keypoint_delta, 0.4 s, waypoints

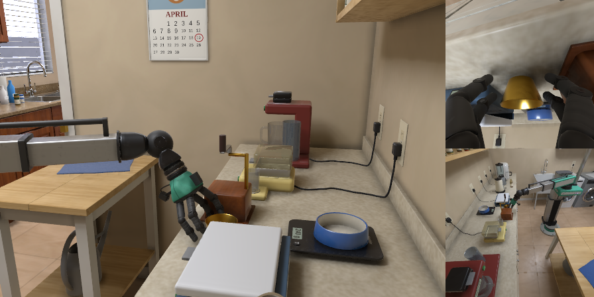R -40 441 886, 52 83 -23, 41 -1 91, 87, tips 18 -53 147, 18 50 147, -18 50 147, -18 -50 147. Camera 474, 0 26 97, 100 0 0

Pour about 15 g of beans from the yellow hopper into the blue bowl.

R521500502481501489506500486t500499500i500503500m500503500r500497500
